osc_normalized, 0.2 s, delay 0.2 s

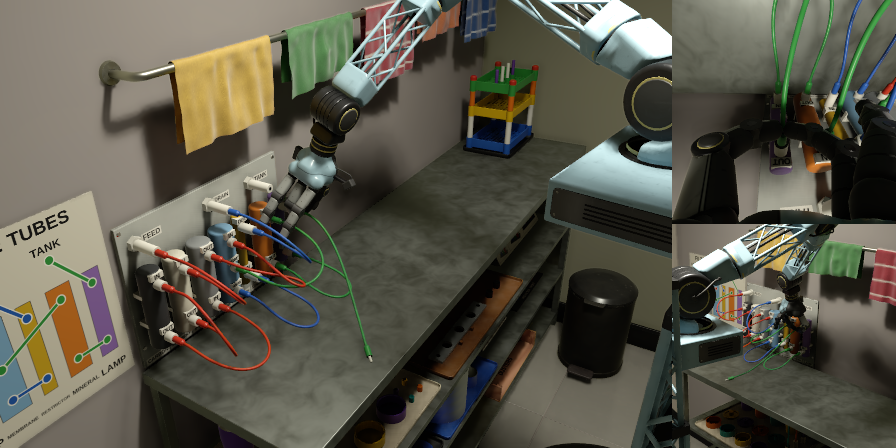R 748 281 216, 33 14 -94, -16 98 9, 0, tips 0 -14 158, 30 100 174, 0 9 161, -30 100 173. Base. Camera -221 1161 867, 62 -64 -46, -73 -68 -4

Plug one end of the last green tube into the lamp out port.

[-0.070, -0.003, 0.063, -0.011, 0.019, 0.084, 0.77, 0.000, 0.000, 0.000, 0.000, 0.000, 0.000, 0.000, 0.005, -0.005, 0.000, 0.021, -0.014, 0.000, 0.000, 0.000]
